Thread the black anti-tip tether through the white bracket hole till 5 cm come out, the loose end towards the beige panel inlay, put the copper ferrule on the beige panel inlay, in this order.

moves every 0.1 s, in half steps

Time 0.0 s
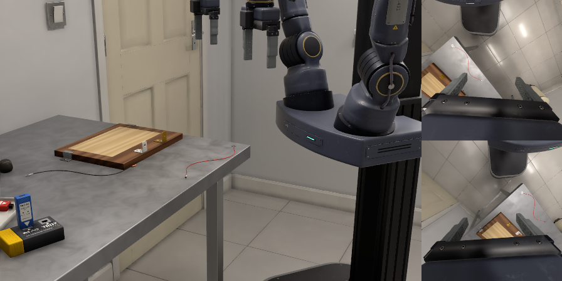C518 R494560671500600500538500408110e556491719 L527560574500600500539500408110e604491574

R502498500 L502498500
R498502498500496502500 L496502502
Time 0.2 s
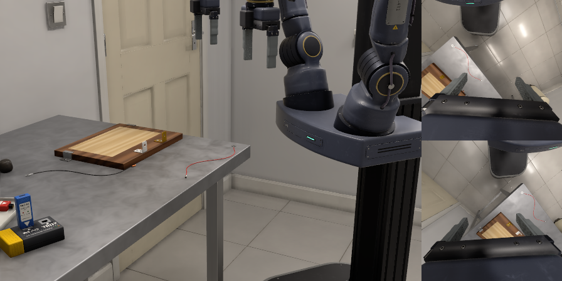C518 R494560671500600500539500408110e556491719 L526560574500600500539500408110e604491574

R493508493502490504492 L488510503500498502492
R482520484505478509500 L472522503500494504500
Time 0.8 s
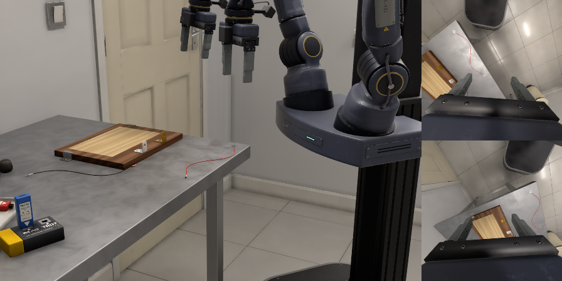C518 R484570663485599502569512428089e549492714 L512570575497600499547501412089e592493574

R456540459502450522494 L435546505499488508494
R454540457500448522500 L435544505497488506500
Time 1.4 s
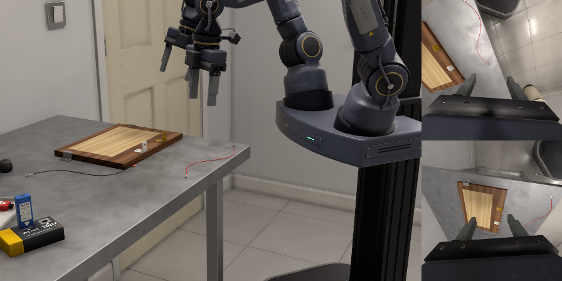C518 R470583649466593485592530474070e539494709 L491585576491600497558503419070e572500576

R459540453490446521494 L433546505497488506493
R459540453488446521500 L433544505497488508500
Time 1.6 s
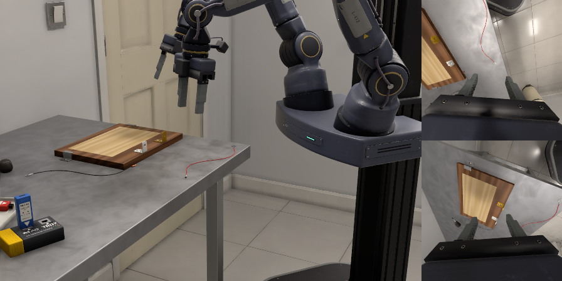C518 R465588644463590475593536491064e534496708 L483590577489599495562503421063e565503577

R458540455486446519493 L435544505497490508494
R459540453486446517500 L435546505497488506500
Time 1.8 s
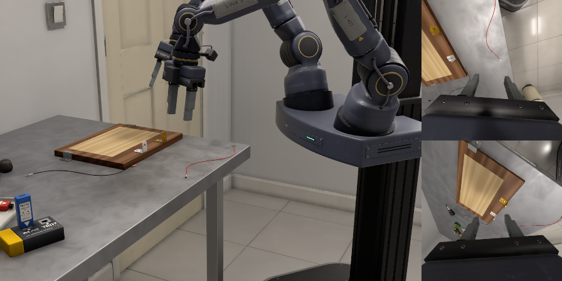C518 R461592639464586464591541508057e529499709 L476595577487599494565504424057e559507578

R461540452484446516494 L433546505497488506493
R463540452482444514500 L433544505497488508500
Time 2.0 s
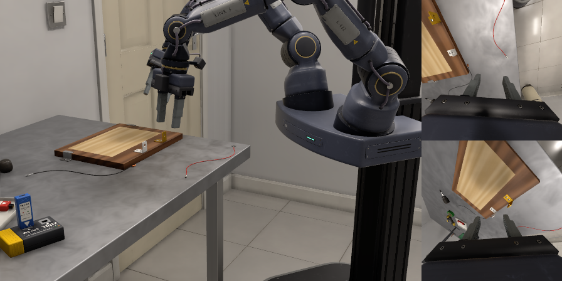C518 R457597633468582452585547523051e521505711 L469600577486599492568504427050e553512580

R465540454483444512494 L435544505497488508494
R465538454483444510500 L435544505497488506500
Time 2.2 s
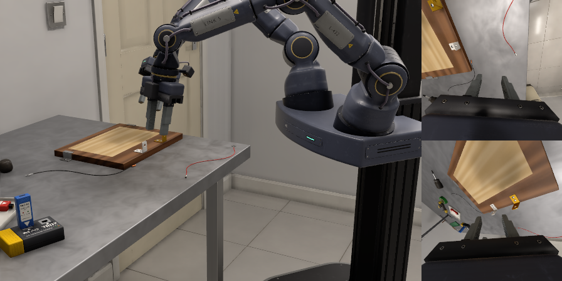C518 R453601628476578442577552537045e511516717 L462604578484598491571505430044e547518582

R467536454481444510494 L435546505497488506494
R468536456481446508500 L439544504497488506500
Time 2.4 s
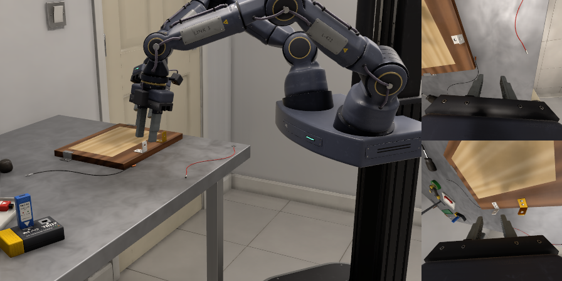C518 R449605623486573433567557548039e502529721 L455610579483598489574505433038e541525585

R470538459481448508496 L443542504497490506497
R476538463481454506500 L451538503497492506500
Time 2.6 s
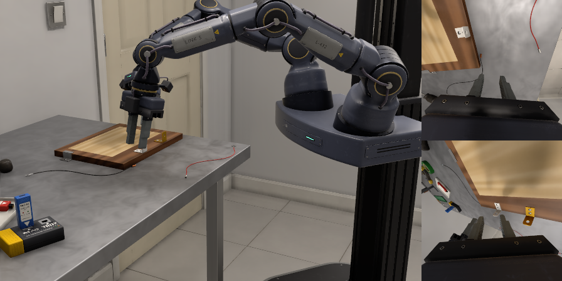C518 R446609619498568427556561556035e496544722 L449614579482598487576506435035e536532587

R479538468483458504496 L458538502498492504496
R481536470486460503500 L464536500498492504500
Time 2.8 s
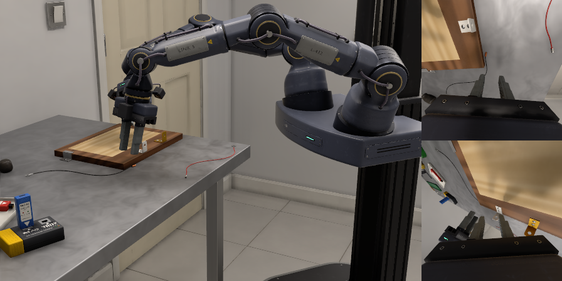C518 R444613616508564424547565560031e491557719 L444618579482597486578506438031e532539589

R483532470488464503500 L468532501500494504500
R488528477490470501500 L474526501500494504500
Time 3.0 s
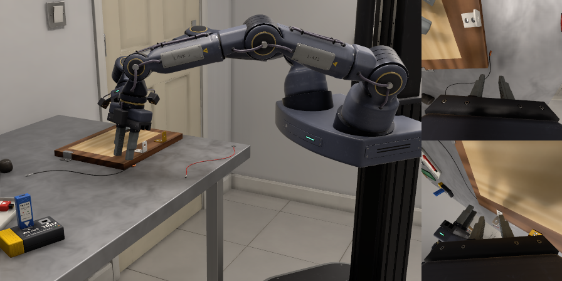C518 R442617613518561423539568562031e489566713 L441621579481597486579507440031e530546590

R493520485494478501500 L482518500
R497510492496488502500 L494508499
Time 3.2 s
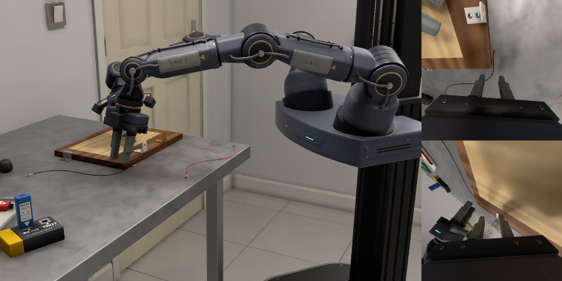C518 R441619612523559423534569563031e488570707 L439623580480597485580507440031e528551591

hold
R502498498500500500500
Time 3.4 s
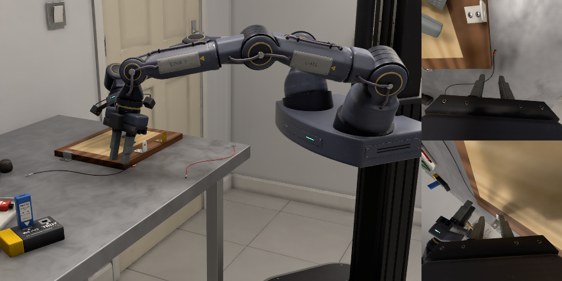C518 R441619612524559423533570563031e487571706 L439623580480597485580507440031e528552591

hold
hold
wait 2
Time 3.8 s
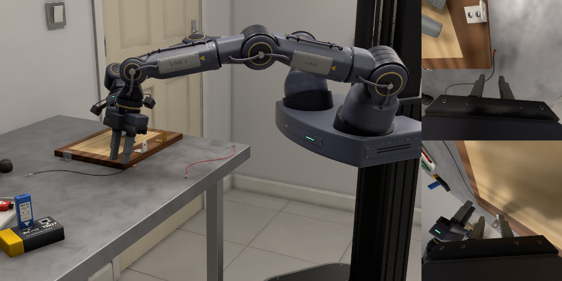C518 R440619612524559423534570563031e487571706 L439623579480597485580507440031e528552591

R506496499 L504496500
L506496499
